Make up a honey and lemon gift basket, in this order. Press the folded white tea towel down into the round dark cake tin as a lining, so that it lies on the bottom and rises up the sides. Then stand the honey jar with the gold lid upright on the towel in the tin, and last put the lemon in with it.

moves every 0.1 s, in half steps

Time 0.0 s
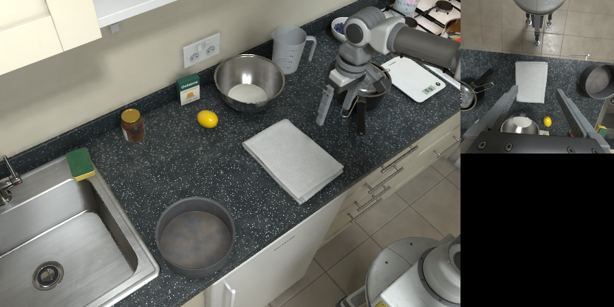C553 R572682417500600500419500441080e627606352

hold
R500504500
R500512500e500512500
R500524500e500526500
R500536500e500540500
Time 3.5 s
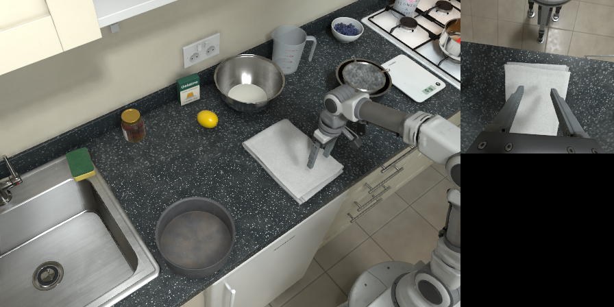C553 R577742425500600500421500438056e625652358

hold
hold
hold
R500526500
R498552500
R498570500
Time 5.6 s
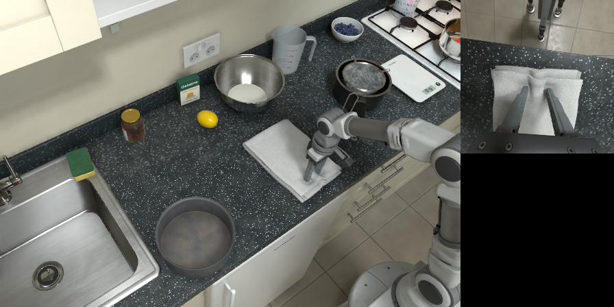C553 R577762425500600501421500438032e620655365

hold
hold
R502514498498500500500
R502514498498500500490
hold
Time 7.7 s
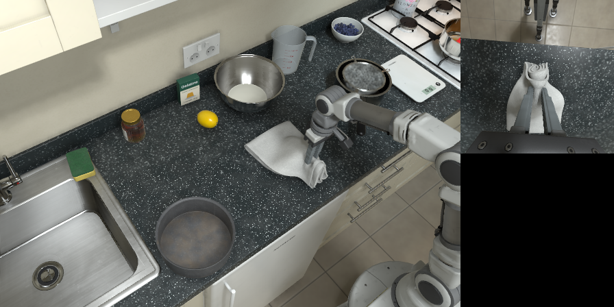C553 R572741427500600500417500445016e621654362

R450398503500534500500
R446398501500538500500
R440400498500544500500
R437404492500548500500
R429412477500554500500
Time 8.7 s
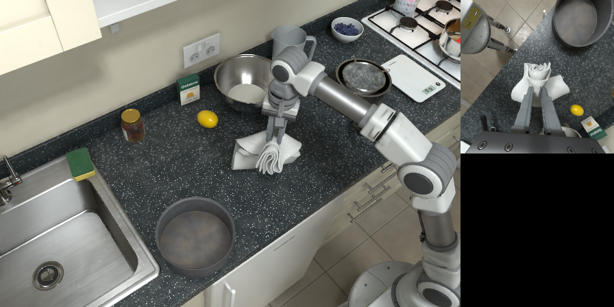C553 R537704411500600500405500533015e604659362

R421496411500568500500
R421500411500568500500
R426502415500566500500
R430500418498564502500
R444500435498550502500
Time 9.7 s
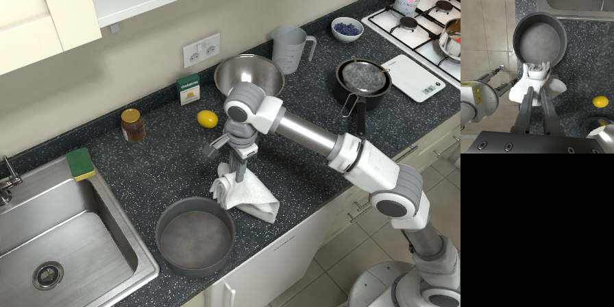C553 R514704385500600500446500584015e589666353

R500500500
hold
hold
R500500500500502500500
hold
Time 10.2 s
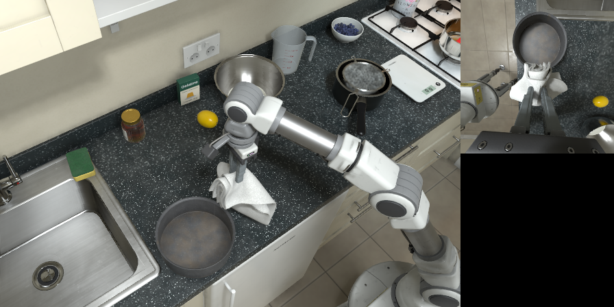C553 R514704385500600500447500585015e589666353

hold
hold
hold
hold
hold
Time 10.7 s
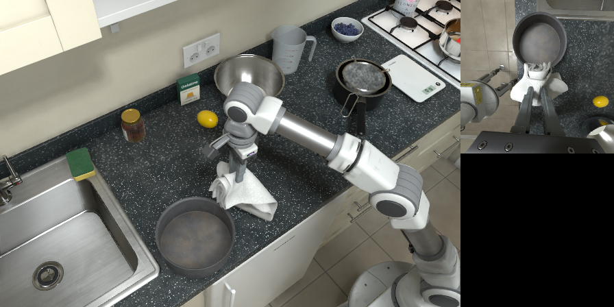C553 R514704385500600500447500585015e589666353

hold
hold
hold
hold
hold
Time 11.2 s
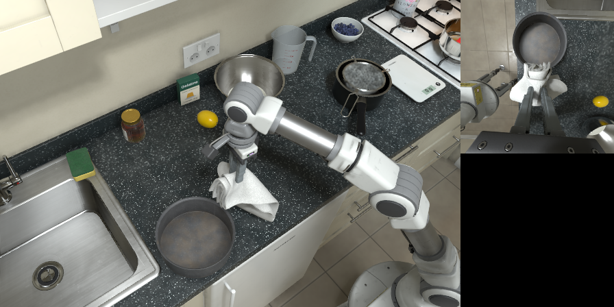C553 R514704385500600500447500585015e589666353

hold
hold
hold
hold
hold
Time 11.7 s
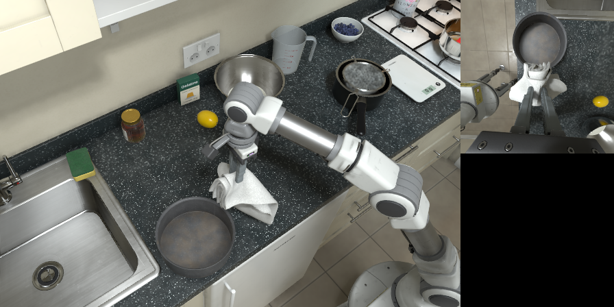C553 R514704385500600500447500585015e589666353

hold
hold
hold
hold
hold
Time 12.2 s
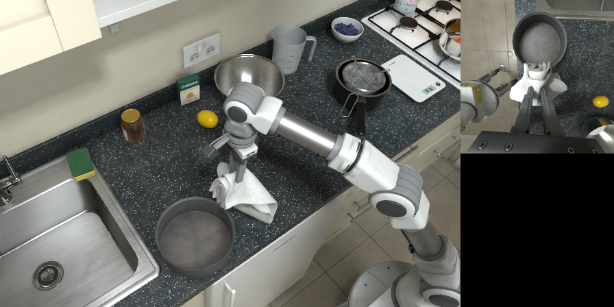C553 R514704385500600500447500585015e589666353

hold
hold
hold
hold
hold
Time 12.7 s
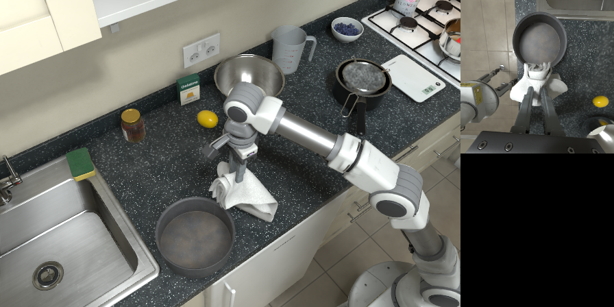C553 R514704385500600500447500585015e589666353

hold
hold
hold
hold
hold
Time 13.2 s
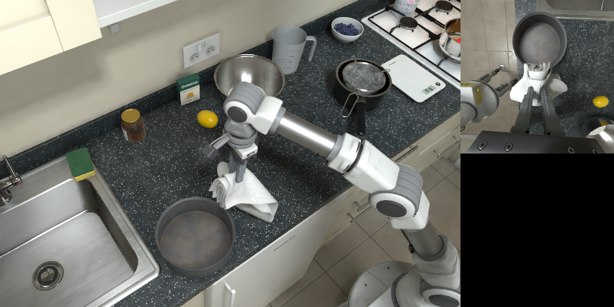C553 R514704385500600500447500585015e589666353

hold
R498502500
R487520491495502509500
R472540483488502519500
R462554476483502528500
R453560470479502532500
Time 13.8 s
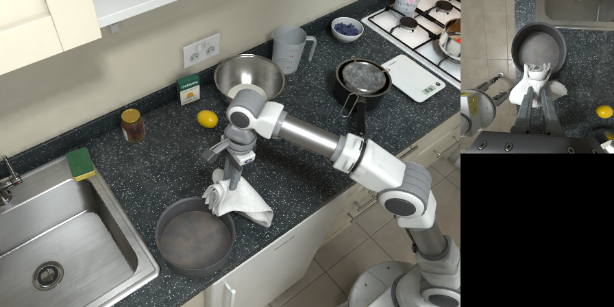C553 R509711382489599493447500585015e593663353

R449558467477502536500
R444554465478502538500
R440550463476500540500
R436548460474500543500
R438546462474502541500
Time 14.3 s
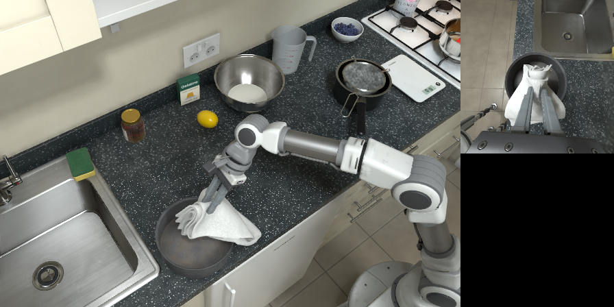C553 R495725373458587474447500585015e599660355

R440548463478502538500
R447550467481502534500
R453552470483500528500
R462550476486500521500
R468550481491500515500
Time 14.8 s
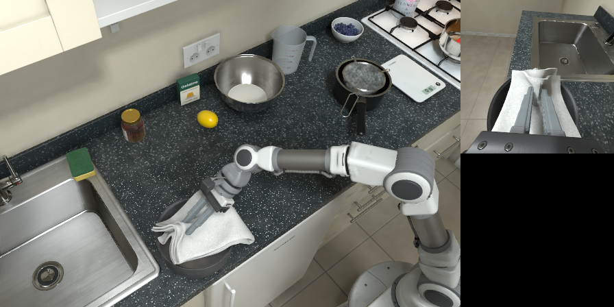C553 R482738365438568461447500585015e596664362

R476548484495502509500
R483546490
R487544491498500502500
R489544493
R489540495
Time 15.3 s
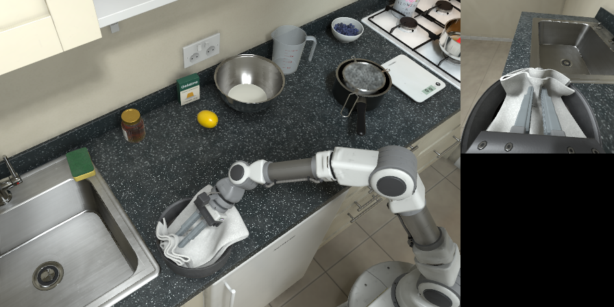C553 R477749362435564459447500585015e591669366

R491532495
R496520496
hold
hold
hold
hold
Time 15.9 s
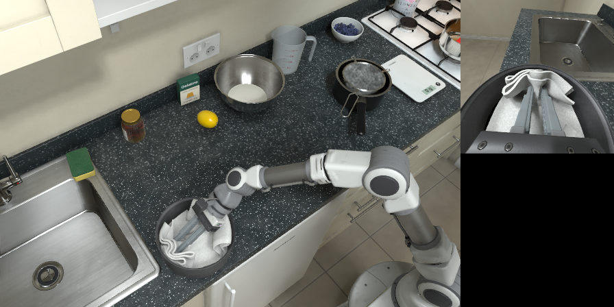C553 R476754361435564459447500585015e590671367

R500500500500500500525
hold
hold
hold
R509490507502500498500
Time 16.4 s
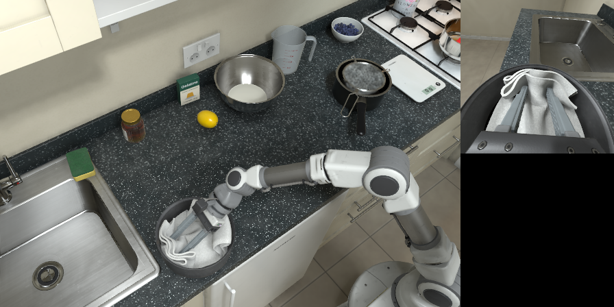C553 R477754361435564459447500585040e589671367

R528476517505500491500
R540470524514498479500
R540478524524498460500
R536488523535500444500
R534492521538500438500
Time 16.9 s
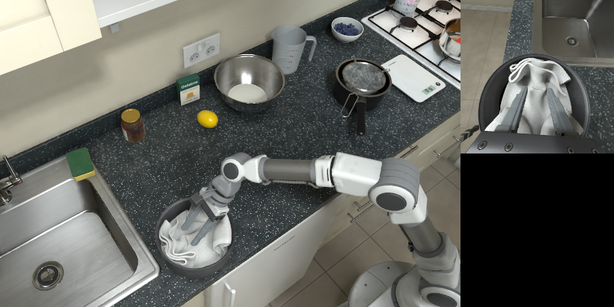C553 R486749367458587473446500584040e589667357

R534498523540500438500
R535504525540502438500
R532516519535502446500
R521534512525500464500
R511548507512500481500
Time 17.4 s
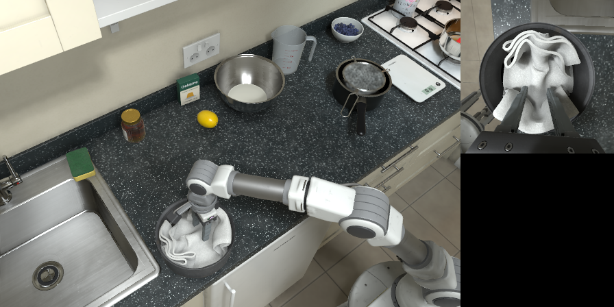C553 R493752371498600499447500585040e575676347

R504552504505500491500
R502548500
R500542500
R500530500
R500518500
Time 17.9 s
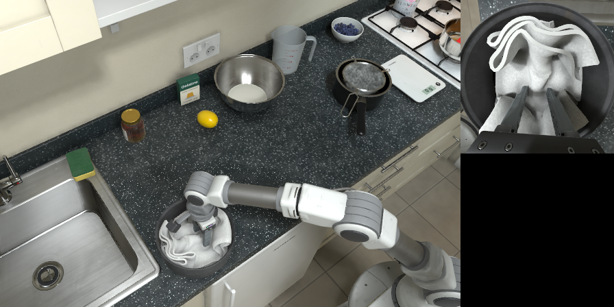C553 R493761372499600500447500585040e572679346

hold
R500516500
hold
R500512500500500498504
R504488500
R508458497500500500506
R512426497
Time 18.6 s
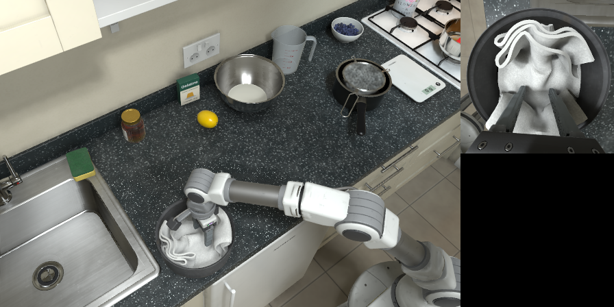C553 R494755371500600500447500585049e574678346

R514404499500500502507
R509396507501504506500
R500402520504512516504
R477428550507524535500
R455454581511538555503
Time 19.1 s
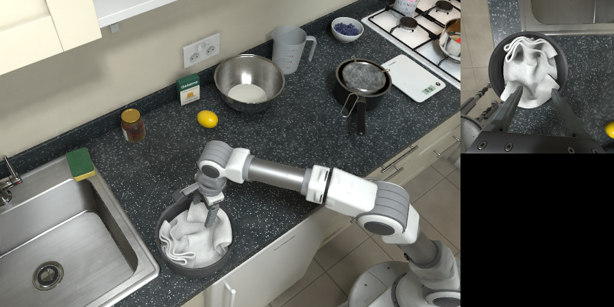C553 R492733378483598505458488590063e582670345

R442480604512544565500
R436492611513546571503
R433504619515544571500
R433510623515542571504
R436516625512538567500
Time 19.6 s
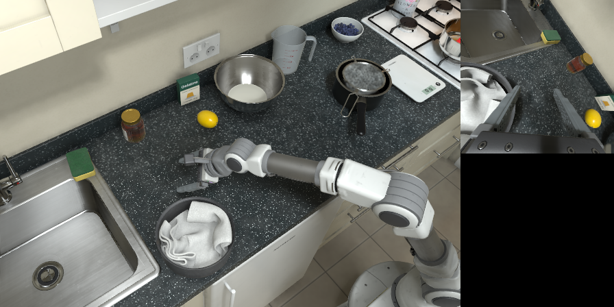C553 R476733407437572530508467594070e589664347

R438518624510534565503
R439522620506526562500
R441526618502520558503
R445528618495514555500e492584651
R444534610491508551503e496610653
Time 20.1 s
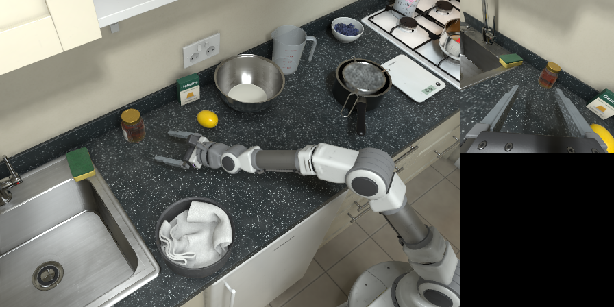C553 R461739436418535545540479589079e584678371

R445540602488502547500
R453540595488500543500
R465532576489498533500
R479522554492498523500e510604565
R491510529495500513500e508562537
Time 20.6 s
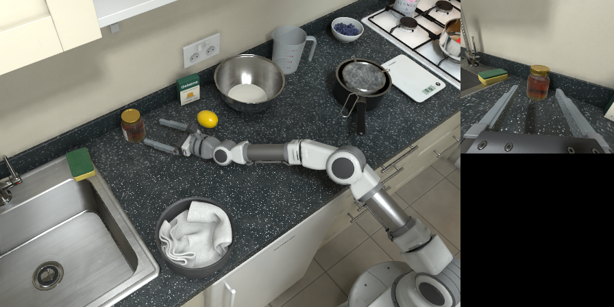C553 R452747455411515543543499590079e584708398

R497506512499500506500e504530518
hold
hold
hold
R500506498
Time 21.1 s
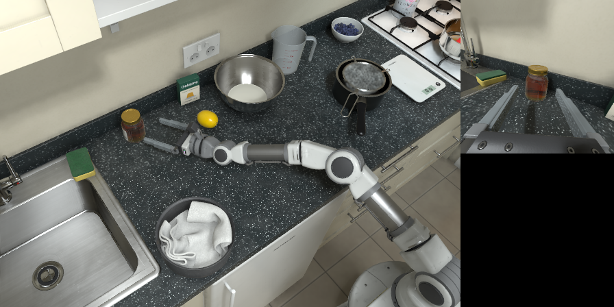C553 R452747456411514543543500590079e585712400

R500518500e500514500
R500528500e500526500
R500528500e500530500
R500514500
hold
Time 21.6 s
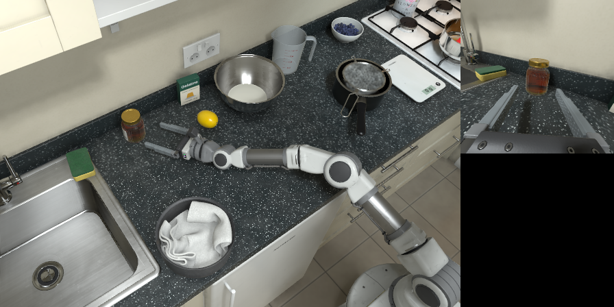C553 R452752455411514543543500590079e585717400

hold
hold
hold
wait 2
Re507512509
Re514524519
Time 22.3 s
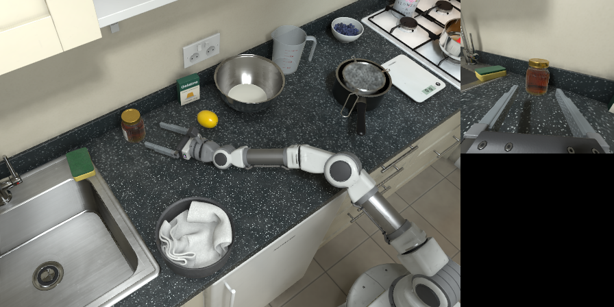C553 R452752456411514543543500590079e585717401

Re514530523
R500500498e516528521
Re514528519
Re514532519
Re512534517
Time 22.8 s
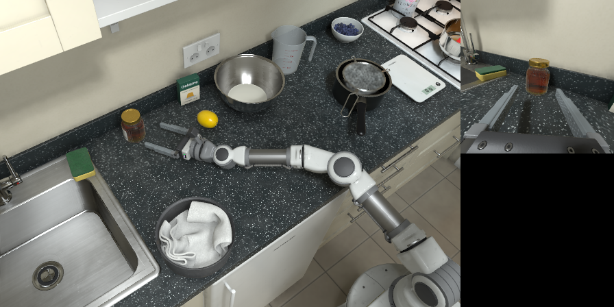C553 R452752455411514543543500590079e589724406

R485498507502504504500
R465494513505510508500
R451496515505514510500
R454494518505516510500
R459496516505512508500
